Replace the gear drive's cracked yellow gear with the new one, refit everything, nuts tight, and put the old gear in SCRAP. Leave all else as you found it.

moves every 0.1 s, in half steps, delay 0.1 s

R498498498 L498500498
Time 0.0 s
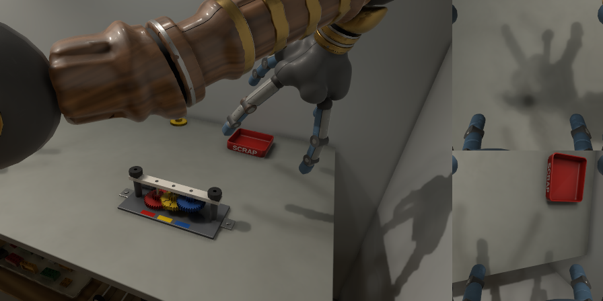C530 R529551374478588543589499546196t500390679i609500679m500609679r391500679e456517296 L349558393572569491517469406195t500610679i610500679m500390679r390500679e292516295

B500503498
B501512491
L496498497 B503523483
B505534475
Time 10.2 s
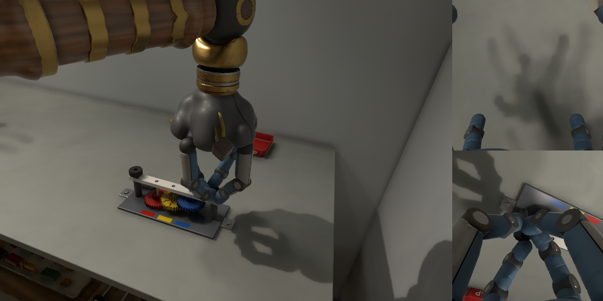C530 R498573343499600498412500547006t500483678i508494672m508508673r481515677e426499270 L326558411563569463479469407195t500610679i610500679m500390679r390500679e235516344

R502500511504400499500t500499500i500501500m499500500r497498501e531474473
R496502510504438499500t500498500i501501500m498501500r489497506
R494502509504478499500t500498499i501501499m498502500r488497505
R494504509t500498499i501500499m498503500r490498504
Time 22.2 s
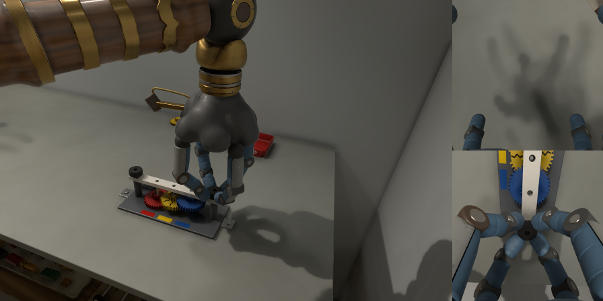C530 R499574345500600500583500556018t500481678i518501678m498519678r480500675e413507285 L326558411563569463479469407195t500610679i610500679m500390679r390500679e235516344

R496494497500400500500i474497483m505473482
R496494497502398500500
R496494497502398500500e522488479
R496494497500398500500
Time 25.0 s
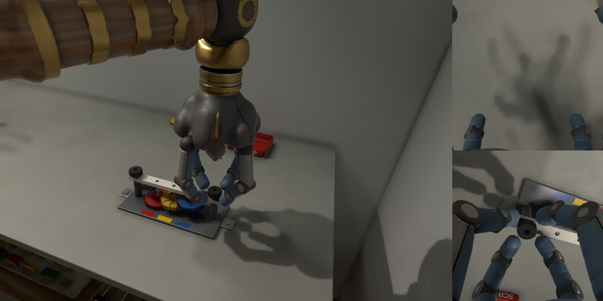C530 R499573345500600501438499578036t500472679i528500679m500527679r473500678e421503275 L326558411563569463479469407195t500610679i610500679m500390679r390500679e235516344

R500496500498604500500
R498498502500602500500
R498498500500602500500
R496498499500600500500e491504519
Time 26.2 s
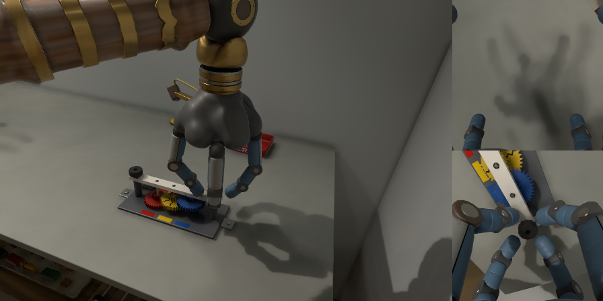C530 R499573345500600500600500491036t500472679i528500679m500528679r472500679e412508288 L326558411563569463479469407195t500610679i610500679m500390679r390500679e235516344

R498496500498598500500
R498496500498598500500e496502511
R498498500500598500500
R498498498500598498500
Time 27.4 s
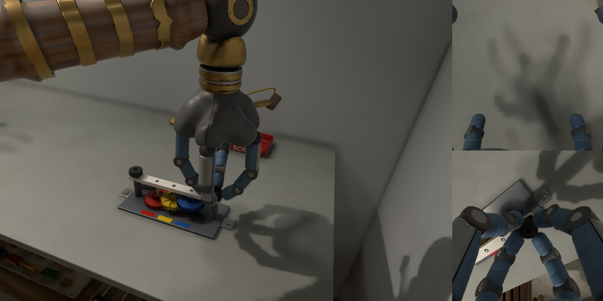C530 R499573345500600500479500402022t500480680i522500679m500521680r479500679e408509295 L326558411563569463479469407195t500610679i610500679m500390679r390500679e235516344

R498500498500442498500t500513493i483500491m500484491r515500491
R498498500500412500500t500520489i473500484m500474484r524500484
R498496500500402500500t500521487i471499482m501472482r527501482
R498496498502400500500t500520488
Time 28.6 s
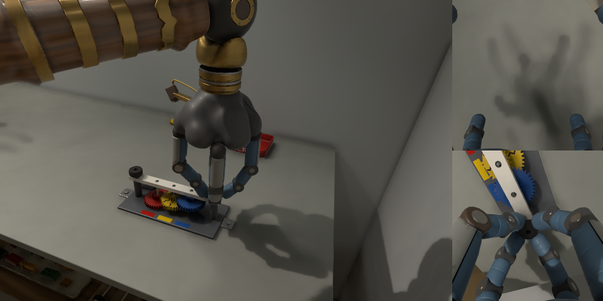C530 R499573345500600500599500513018t500482678i520501678m499519678r482500678e412508287 L326558411563569463479469407195t500610679i610500679m500390679r390500679e235516344

R496496499500400500500i473497483m503472482r526502483e516492480
R496496499500400500500
R496496499500402500500
R496496499500400500500
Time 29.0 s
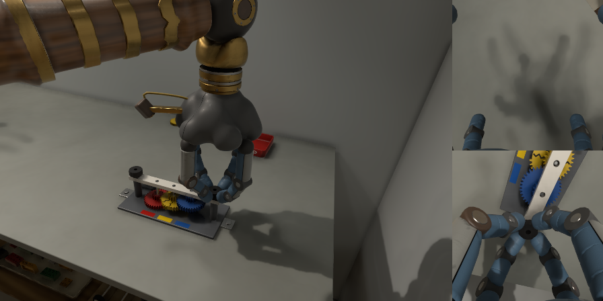C530 R499573345500600500563500578018t500482678i520501678m499520678r482500678e415507283 L326558411563569463479469407195t500610679i610500679m500390679r390500679e235516344

R496496499502398500500e520488477
R496494499502396500500
R496496499500396500500
R496496499500398500500e525484476
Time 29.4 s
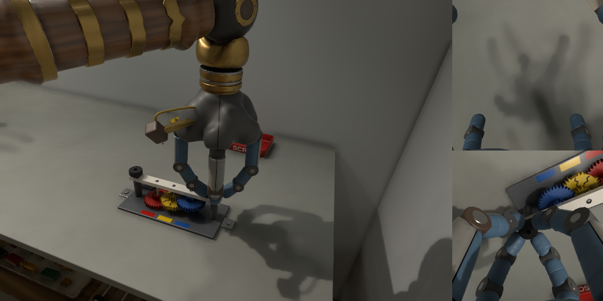C530 R499573345500600500489500599018t500482678i519501678m500519678r481500678e418505279 L326558411563569463479469407195t500610679i610500679m500390679r390500679e235516344

R494494499500398500500
R494494499502396500500
R494496499502396500500
R494494499500396500500e533476473
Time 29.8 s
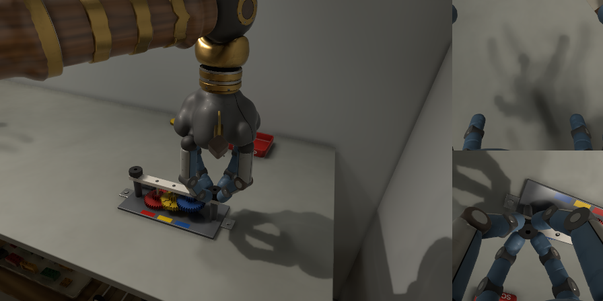C530 R499573345500600500416500554018t500481679i519500678m500519678r481500678e424501272 L326558411563569463479469407195t500610679i610500679m500390679r390500679e235516344

R496494499500396500500i473496483m504473482r527502483
R496496497502396500500t500510494i486498492m502486492r514501492
R496494497502394500500t500501500i500501500m499500500r500500501
R496494497500418500500t500499500i501501500m499501500r499500500
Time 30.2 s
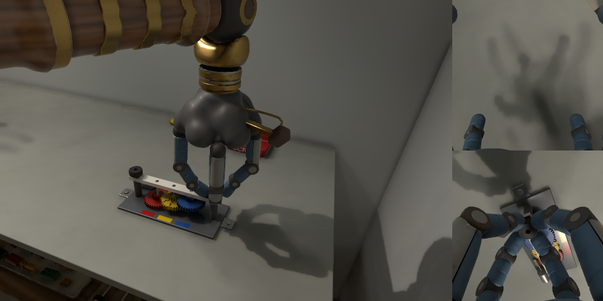C530 R499573345500600500401500487019t500481679i520500678m500519678r482500678e429496267 L326558411563569463479469407195t500610679i610500679m500390679r390500679e235516344

R496496497500462500500t500499500i501501500m500502500r498501500
Rt500499499i501500500m501502500r498501499
Rt500499499i502500499m500503500r498501499
R498498500500500500500t500494499i506500500m500506500r494500500
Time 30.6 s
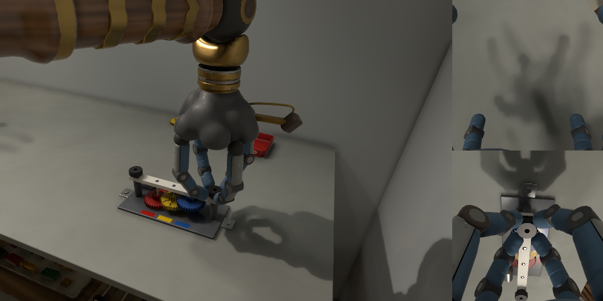C530 R499572345500600500413500451025t500478679i522501679m500522678r478500678e433493264 L326558411563569463479469407195t500610679i610500679m500390679r390500679e235516344

Rt500493499
Rt500495500
R498496498500506500500t500499500
R498496500500542500500
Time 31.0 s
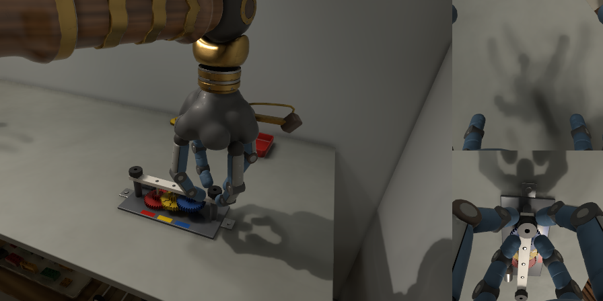C530 R499573345500600500413500451036t500471679i528501679m500527678r473500679e433493265 L326558411563569463479469407195t500610679i610500679m500390679r390500679e235516344

R498496500500584500500
R498498500500602500500
R496498499500604500500e475522526
R496498499500604500500
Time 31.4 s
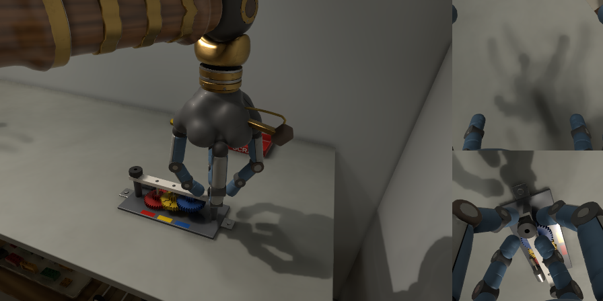C530 R499572345500600500400500502036t500472679i528501679m500527678r473500679e428498269 L326558411563569463479469407195t500610679i610500679m500390679r390500679e235516344

R498498498498604500500
R498498500498602500500
R498498500498602500500
R498498500500602500500
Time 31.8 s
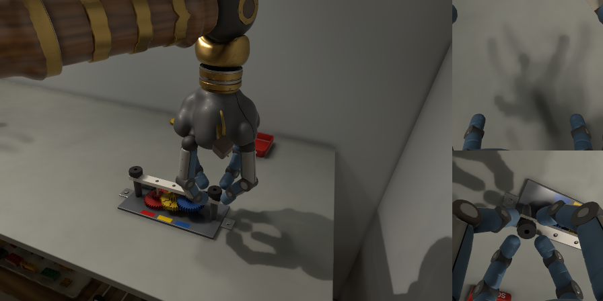C530 R499572345499600500432499573036t500472678i528501679m500527678r473500679e422502274 L326558411563569463479469407195t500610679i610500679m500390679r390500679e235516344

R498498500500602500500e484510524
R498498500498604500500
R498498498498604500500
R496498499498602500500
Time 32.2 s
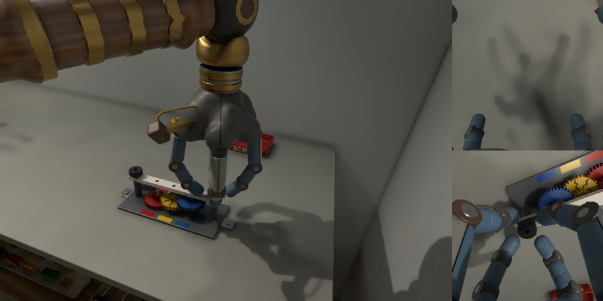C530 R499572345499600500505500600036t500472678i528501679m500527678r473500679e418505280 L326558411563569463479469407195t500610679i610500679m500390679r390500679e235516344

R498496500500600500500e489504516
R498496500500598500500
R498498498498598500500
R496498499498598500500
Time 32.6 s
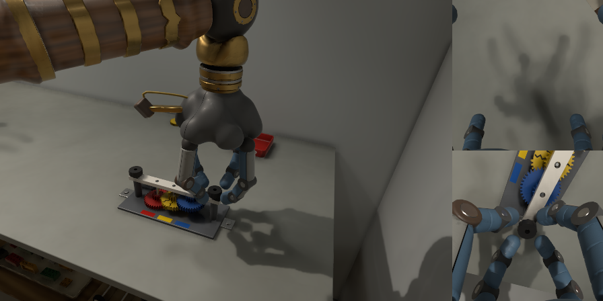C530 R499572345500600500573500568036t500472678i528501679m500527678r473500679e414507284 L326558411563569463479469407195t500610679i610500679m500390679r390500679e235516344

R498498498500598498500
R498498498500598498500e494504511
R498498500500598500500
R498496500500598500500
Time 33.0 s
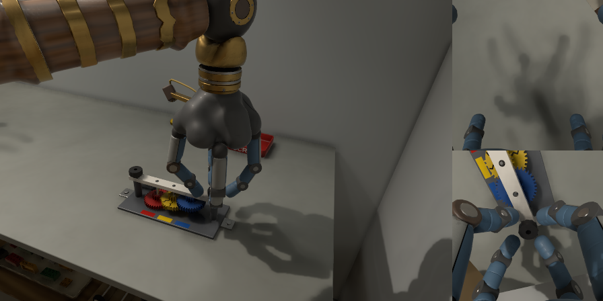C530 R499572345500600500599500489036t500472678i528501679m500527678r473500679e411508289 L326559411563569463479469407195t500610679i610500679m500390679r390500679e235516344

R496498499500598500500
R498496500500598500500
R498498498500598500500
R496498499500598500500e496500510
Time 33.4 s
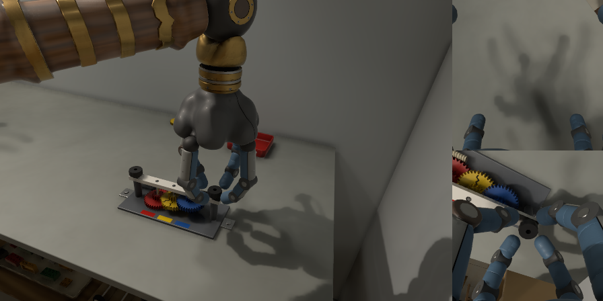C530 R499572345500600500565500424036t500472678i528501679m500527678r473500679e409509292 L326558411563569463479469407195t500610679i610500679m500390679r390500679e235516344

R496498499500598500500
R498496498498598500500
R498498500498598500500t500502500i497499500m500498500r502500500
R498498500500598500500t500504500i495499500m500496500r505500500
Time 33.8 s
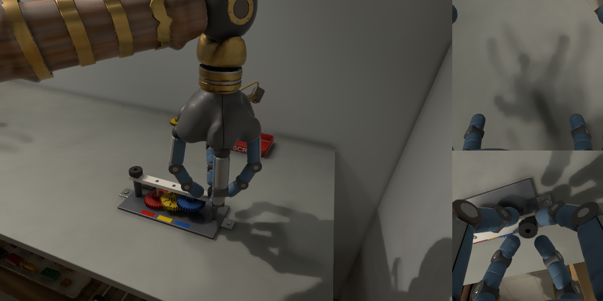C530 R499572345500600500495500400035t500472678i528501679m500527678r473500679e408509295 L326558411563569463479469407195t500610679i610500679m500390679r390500679e235516344

R498498500500596500500t500504500
R498496498500564500500t500504500i495500500m500496500r505500500
R498496498500524498500t500504500i495500500m500496500r505500500
Rt500504500i495500500m500496500r505500500
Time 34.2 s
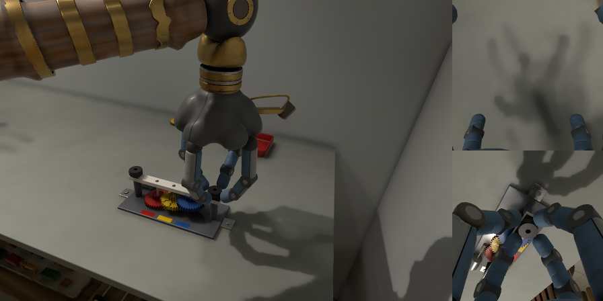C530 R499572345499600500443500418028t500476679i523500679m500523679r477500679e407509297 L326558411563569463479469407195t500610679i610500679m500390679r390500679e235516344

Rt500504500i494500500m500495500r505500500
R496498499500496500500t500499500i499500499m500495500r500500499
R496498499500466500500t500505497i490500495m500492496r510500495e510498492
R498500500500426500500t500513493i479500488m500482489r520500488
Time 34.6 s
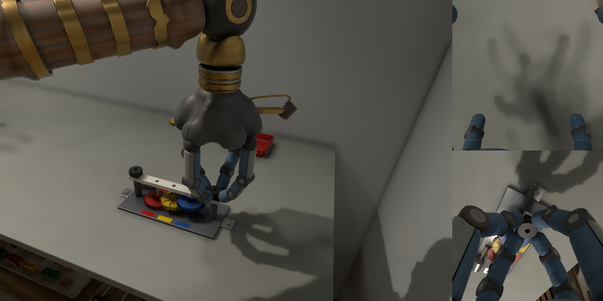C530 R499572345500600500445500417022t500478679i521500680m500520680r479500680e407509296 L326558411563569463479469407195t500610679i610500679m500390679r390500679e235516344

R498498500500404500500t500520488i469499480m501474482r528501482
R498496500500400500500m502474483r528501482
R498496500500402500500t500519489m502474483
R496496499500402500500e511496486
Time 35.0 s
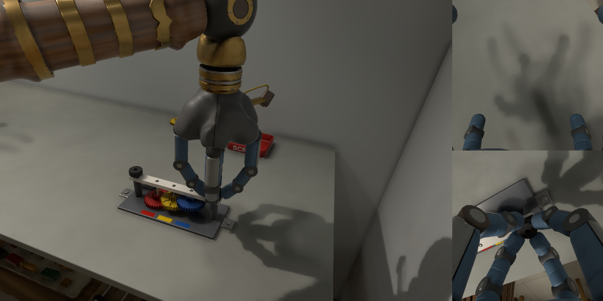C530 R499573345500600500503500400018t500480678i519501679m499518678r481499678e408509294 L326558411563569463479469407195t500610679i610500679m500390679r390500679e235516344

R496496499502400500500i471498481
R496496499502400500500
R496496499500402500500
R496496499500402500500
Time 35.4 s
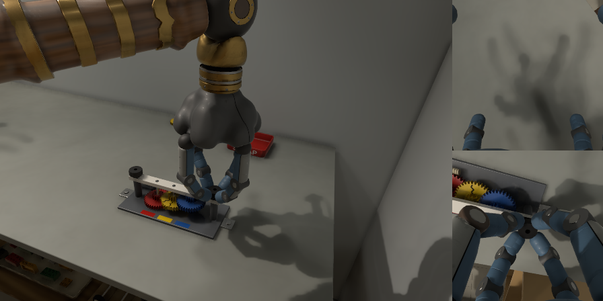C530 R499573345500600500572500430018t500481678i519501679m499519678r482500678e410509291 L326558411563569463479469407195t500610679i610500679m500390679r390500679e235516344

R496496499502402500500e515496482
R496496499502402500500
R496496499500402500500
R496496499500400500500i470497481m502473482
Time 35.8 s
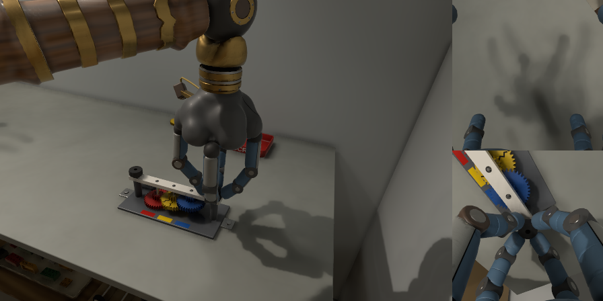C530 R499572345500600500600500498018t500481678i519501679m499519678r481500678e412508288 L326558411563569463479469407195t500610679i610500679m500390679r390500679e235516344

R496496499500400500500e517492483
R496496499500402500500
R496496499500402500500
R496496499500402500500
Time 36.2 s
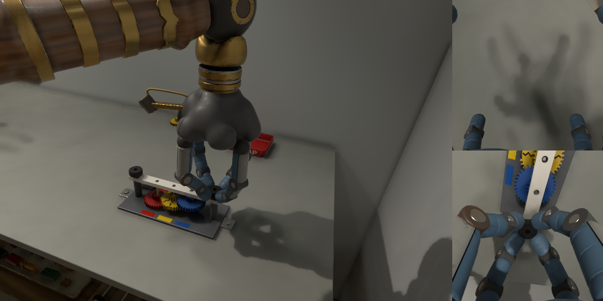C530 R499572345500600500573500568018t500481678i519501679m499519678r481500678e414507284 L326558411563569463479469407195t500610679i610500679m500390679r390500679e235516344

R496494499500402500500e520488479
R496496499500398500500
R496498497500396502500
R496498497502398502500
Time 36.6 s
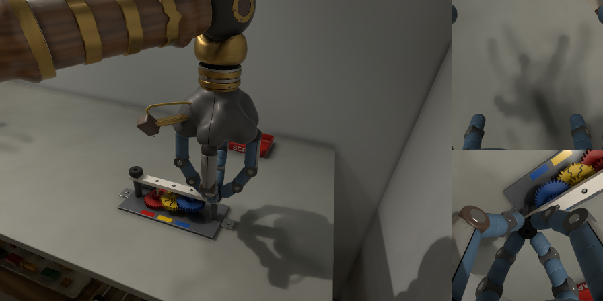C530 R499572345501600500505500600018t500480678i519500679m499518678r481500678e417505280 L326558411563569463479469407195t500610679i610500679m500390679r390500679e235516344

R496496497502398500500e525486476
R496494499500396500500i471497481m503474483r527501483
R496492499500396500500
R496492497502396500500
